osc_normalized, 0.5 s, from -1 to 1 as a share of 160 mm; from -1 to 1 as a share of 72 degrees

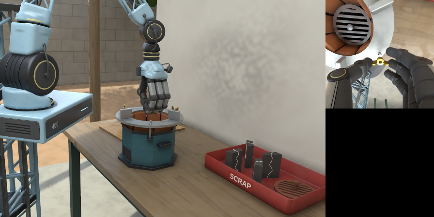R 403 237 265, 3 -3 -100, 76 -65 4, 34, tips 0 -28 176, 30 22 178, 0 29 178, -30 23 178. Base. Camera 679 -915 576, -19 95 -26, 98 21 5

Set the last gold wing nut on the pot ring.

[0.011, 0.003, -0.109, 0.000, 0.000, 0.000, 0.75, 0.000, 0.014, -0.004, 0.000, -0.008, 0.000, 0.000, -0.006, -0.001, 0.000, 0.000, 0.000, 0.000, 0.000, 0.000]
